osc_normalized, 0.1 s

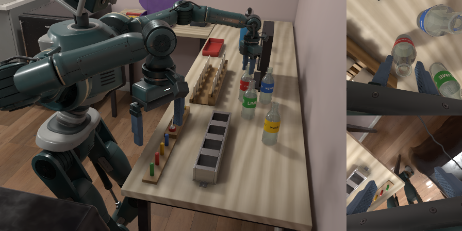R 402 -388 345, 0 0 -100, -50 -86 0, 110. L 546 503 155, 0 0 -100, 59 -81 0, 43. Base. Camera 604 -1051 773, -22 84 -49, 97 26 2

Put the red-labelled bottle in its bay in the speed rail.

[0.000, 0.000, 0.000, 0.000, 0.000, 0.000, -1.00, 0.000, 0.000, 0.000, 0.000, 0.000, 0.000, 0.95, 0.000, 0.000, 0.000]
